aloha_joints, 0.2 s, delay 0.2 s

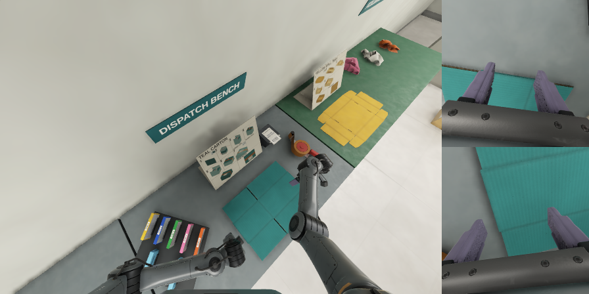R joints 21 5 26 59 43 -89 -109, 438 -449 95, -11 14 -98, -63 76 18, 94. L joints -1 14 -81 98 7 -80 23, 117 -64 85, 6 -7 -100, 77 64 0, 61. Torso joints 726. Base. Head 0 64. Camera 222 0 968, 44 0 -90, 0 -100 0
[-0.017, 0.247, -1.411, 1.711, 0.128, -1.388, 0.410, 0.65, 0.368, 0.091, 0.458, 1.026, 0.757, -1.555, -1.904, 1.00, 0.726, 0.000, 0.000, 0.000, -0.001, 1.120]

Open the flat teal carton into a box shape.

[-0.023, 0.226, -1.403, 1.626, 0.123, -1.322, 0.408, 0.65, 0.387, 0.077, 0.518, 0.961, 0.717, -1.479, -1.895, 1.00, 0.726, 0.000, 0.000, 0.000, -0.001, 1.120]
